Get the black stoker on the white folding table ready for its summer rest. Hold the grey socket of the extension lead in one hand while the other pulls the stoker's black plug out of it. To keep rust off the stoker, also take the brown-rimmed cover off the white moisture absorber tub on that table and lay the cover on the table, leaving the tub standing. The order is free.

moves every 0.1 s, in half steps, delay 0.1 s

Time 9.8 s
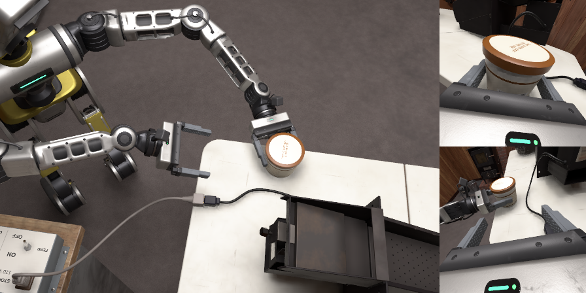C562 R501731365594534499498500400110e380706346 L552749370530511405405500470094e489725474

L455490494e496496525
L444494491e494504529
L436496488e491514528
L436496488e492524526
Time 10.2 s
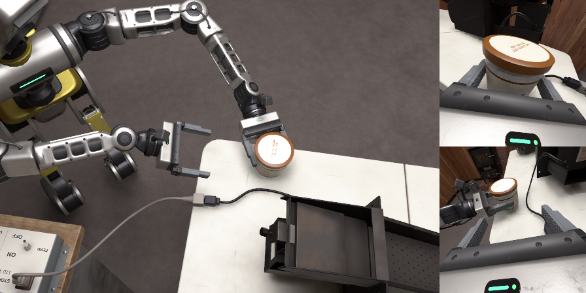C562 R501731365594534499498500400110e380706346 L543748368531511405405500469094e488725479

L438496489497500499500e491538524
L447498491
L457498493
L461494492499502498500
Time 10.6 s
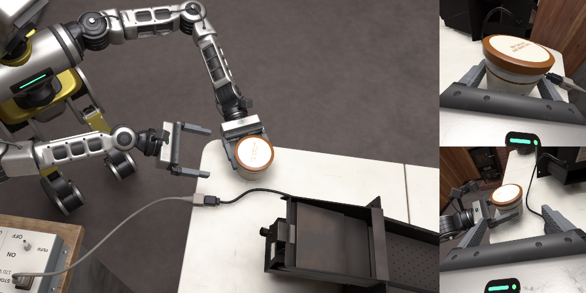C562 R501730365594534499498500400110e380706346 L530748366531511405405500469094e486732484

L458492492
L449492492
L444496491
L448494490
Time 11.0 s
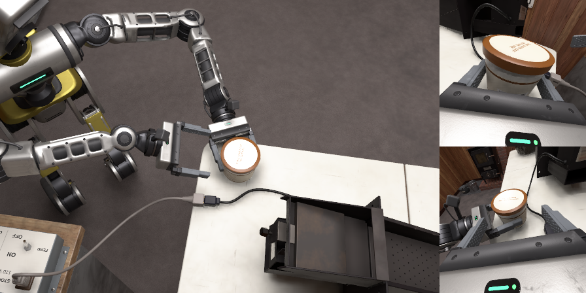C562 R501730365594534499498500400110e380706346 L521748365530511405405500470094e483742486

L457492493
L470494496
L482496497
hold
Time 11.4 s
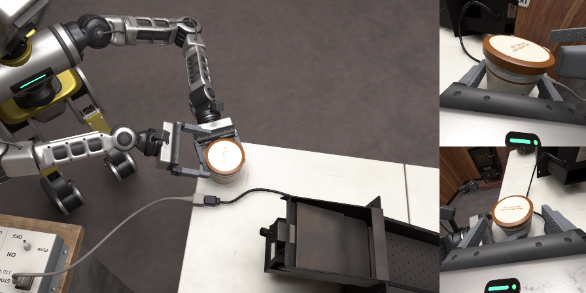C562 R501730365594534499498500400110e380706346 L512747363530510405405500470094e481750486

hold
hold
R503502501
R510504501 L500498500500498500500
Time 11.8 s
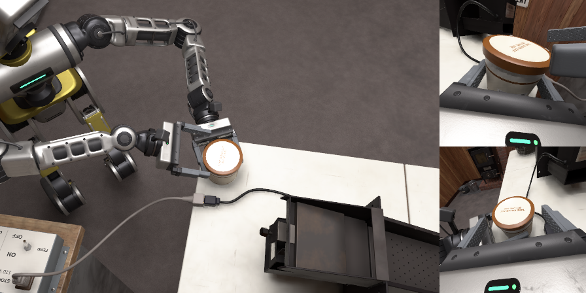C562 R501730365594534498498500400110e380706346 L511747363530510405405500470094e481750485

R520510502
R528514505
R533514502
R533512502
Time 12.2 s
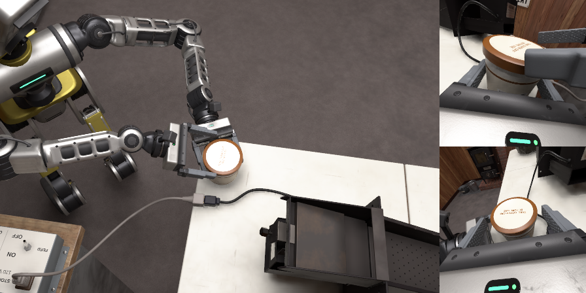C562 R506733365594534499498500400110e383708349 L511747363531511405405500469094e481751485

R528510500
R521508500
R513506499
R509502499
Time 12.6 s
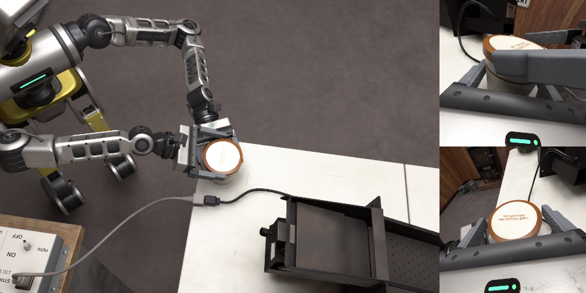C562 R512735365594534499498500400110e388710355 L511747363531511405405500469094e481751485

hold
hold
hold
R500500500500500500478
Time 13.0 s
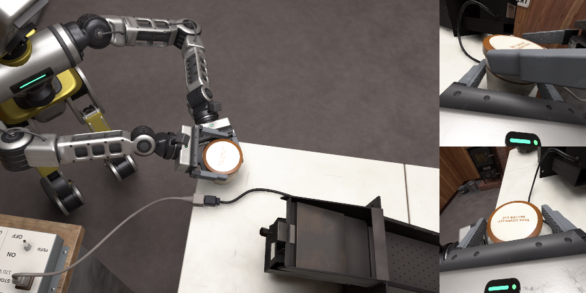C562 R512735365594534499498500400110e389711357 L511747363531510405405500469094e481751485

hold
hold
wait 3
R498498501
R498494501
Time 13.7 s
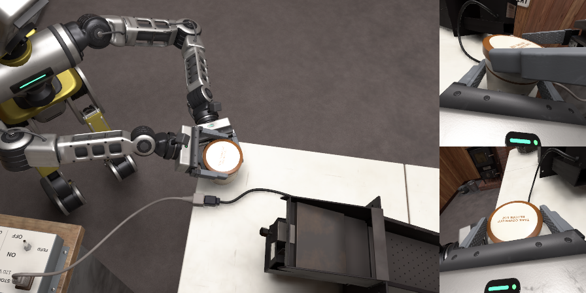C562 R512735365594534499498500400104e389711357 L511747363531511405405500469094e481751485

R500486500
R500480500
R500472500
R498466501
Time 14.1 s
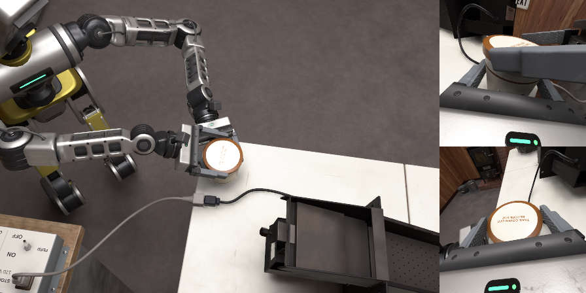C562 R512733365594534499498500400104e389711357 L511746363531510405405500469094e481751485

R498480501
R500486500
hold
hold
